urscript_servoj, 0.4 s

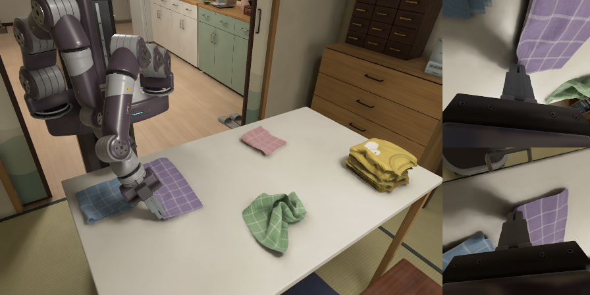R joints -20 21 28 123 87 20 -65, 316 -14 806, -1 37 -93, 0 93 37, 2. L joints -34 67 -13 81 -38 47 58, 549 -19 803, 29 35 -89, -1 93 36, 2. Torso joints 626. Base. Camera 1127 -213 1420, -69 47 -56, 54 84 4
servoj([-0.3511, 0.3604, 0.4854, 2.1475, 1.5237, 0.3534, -1.1431]) # right
rq_move(249) # right
servoj([-0.5930, 1.1740, -0.2195, 1.4175, -0.6576, 0.8284, 1.0106]) # left
rq_move(249) # left
set_torso([0.626])
set_base([0.000, 0.000, 0.0000])

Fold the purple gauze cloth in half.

servoj([-0.3296, 0.3703, 0.4862, 2.1571, 1.5756, 0.3686, -1.2204]) # right
rq_move(255) # right
servoj([-0.6034, 1.1889, -0.2208, 1.4002, -0.6696, 0.8412, 1.0261]) # left
rq_move(255) # left
set_base([0.000, 0.000, -0.0003])
